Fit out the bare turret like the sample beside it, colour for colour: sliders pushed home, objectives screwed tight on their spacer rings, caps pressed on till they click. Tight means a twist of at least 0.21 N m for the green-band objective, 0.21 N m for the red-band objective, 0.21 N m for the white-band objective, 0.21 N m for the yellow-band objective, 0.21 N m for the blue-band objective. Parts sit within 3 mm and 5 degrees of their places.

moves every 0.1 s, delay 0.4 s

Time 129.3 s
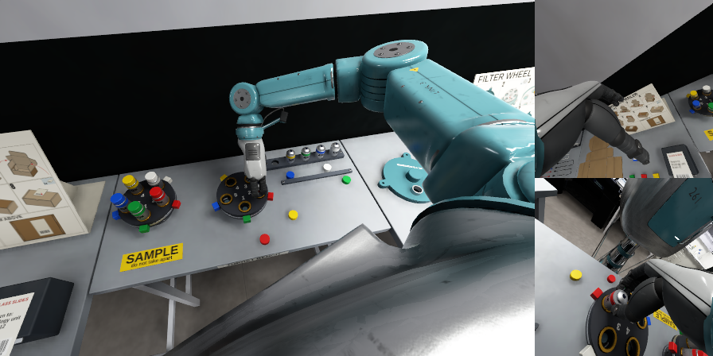C553 R496619325501600501493501400024t514526624i524565625m506565625e555548333 L375516267500600500552500414096t515512623i521394624m504394625e377522200 E469554

R501500500500543500500
R501500499501538500500e517486494
R501500499500533501500
R501500498500531501500e514506493
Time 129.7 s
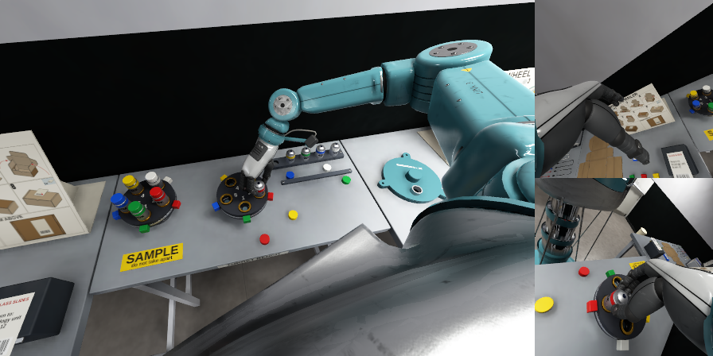C553 R496619325500600500421500439024t514526624i524566625m507565625e576546330 L375516267500600500552500414096t515512623i521394624m504394625e377522200 E469554

R501500498500532500500e515520491
R500500498500536500500e513530490
R500500498500540500500e507536490
R500500498501545500500e497538493
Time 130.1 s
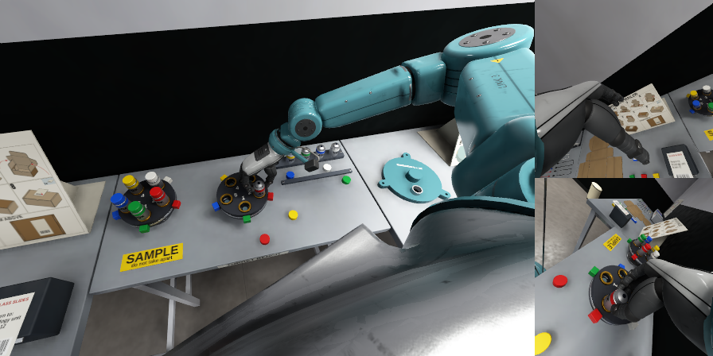C553 R496619325500600500401500489024t515527624i524566625m507565625e585541327 L375516267500600500552500415096t515512623i521394624m504394625e377522200 E469554

R500500499501552500500
R500500499501554501500t502512497i499494499m500493498
R500499499501547501500t500502500i500499500m500499500
R499499499501528500500t500499500i500501500m500501500
